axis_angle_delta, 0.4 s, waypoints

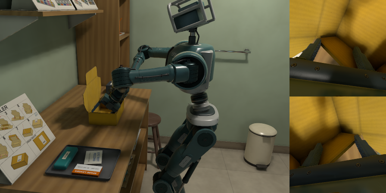R 516 -115 58, 65 -4 -76, 76 -5 65, 82. L 517 101 59, 63 9 -77, -75 -19 -64, 82. Base. Camera 111 1383 649, 11 -94 -34, -99 -12 2

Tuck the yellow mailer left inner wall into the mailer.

right position: -0.2 0.4 4.0; rotation: 0.36 0.59 -0.73 9.7; gripper: 8.6
left position: -0.5 -0.3 3.3; rotation: -0.23 0.97 0.11 7.2; gripper: 8.6
base: 0.0 0.0 -0.1
